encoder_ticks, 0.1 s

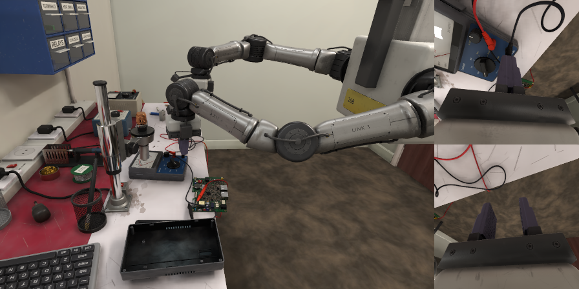R joints 96 34 -97 82 -83 85 58, 611 -186 125, 0 5 -100, -17 -98 -5, 40. L joints 66 -5 -32 49 28 -110 131, 675 43 64, 0 0 -100, -98 -21 0, 0. Torso joints 181. Base. Camera 671 746 438, -13 -88 -45, -99 12 5
3139,2429,949,2977,1107,3016,2703,40,2801,1986,1688,2603,2369,802,3538,0,181,0,0,2048

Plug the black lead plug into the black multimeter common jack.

3139,2429,949,2977,1107,3016,2703,40,2797,1986,1687,2602,2367,807,3537,0,181,0,0,2048
